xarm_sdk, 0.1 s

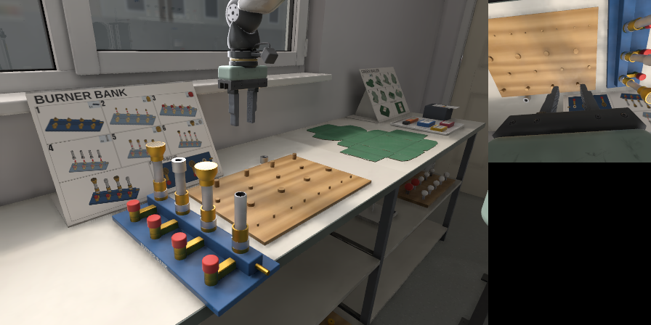R 399 -482 204, 0 0 -100, 94 34 0, 41. Base. Camera 655 156 358, -35 -86 -36, -93 37 1
arm.set_servo_cartesian([398.6, -481.8, 203.5, 179.7, 0.1, 109.9])
arm.set_gripper_position(316)
base.move(0.0, 0.0, 0.0)

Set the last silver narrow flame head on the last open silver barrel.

arm.set_servo_cartesian([361.8, -527.4, 192.5, 179.8, 0.3, 109.8])
